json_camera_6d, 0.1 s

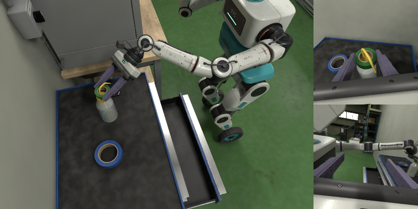R 197 -512 1036, 18 86 -47, -98 16 -7, 128. L -219 -51 891, -69 70 18, -57 -68 46, 61. Camera 1186, -4 -53 -84
{"right": {"position": [0.197, -0.512, 1.036], "rotation": [-0.016, -0.478, -0.878, -0.984, 0.163, -0.071], "gripper": 0.128}, "left": {"position": [-0.219, -0.051, 0.891], "rotation": [-0.447, -0.216, -0.868, -0.570, -0.679, 0.462], "gripper": 0.061}}

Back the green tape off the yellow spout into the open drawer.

{"right": {"position": [0.197, -0.512, 1.036], "rotation": [-0.016, -0.478, -0.878, -0.984, 0.163, -0.071], "gripper": 0.128}, "left": {"position": [-0.220, -0.050, 0.890], "rotation": [-0.446, -0.225, -0.866, -0.570, -0.675, 0.469], "gripper": 0.051}}
